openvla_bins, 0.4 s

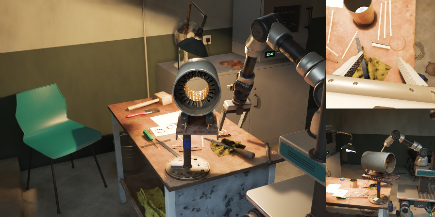R 346 93 1864, -11 74 66, 96 -10 27, 104. Camera 868, -4 -93 -37

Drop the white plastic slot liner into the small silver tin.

121 126 141 133 133 128 207
